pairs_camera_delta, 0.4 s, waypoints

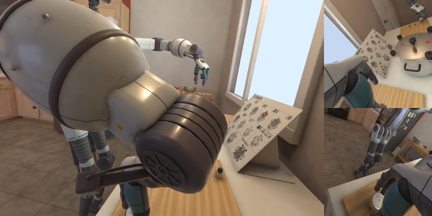R -57 220 327, -9 97 24, -36 -26 90, 50, tips 21 23 153, 34 93 155, 9 94 154. L 270 -181 1104, -9 97 23, -45 -25 86, 37, tips 21 -19 154, 21 -97 155, 9 -55 93. Base. Camera 1213, 8 -97 -24

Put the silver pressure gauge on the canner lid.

R: grip=-13 thumb thumb_x=+0 thumb_y=+4 thumb_z=+0 index index_x=+0 index_y=-11 index_z=+0 middle middle_x=+0 middle_y=-7 middle_z=+0 | L: position x=+0 y=+0 z=+0 grip=-1 thumb thumb_x=+0 thumb_y=+0 thumb_z=+0 index index_x=+0 index_y=+0 index_z=+0 middle middle_x=+0 middle_y=+0 middle_z=+0 | base forward=+0 left=+0 turn_left=+0.0
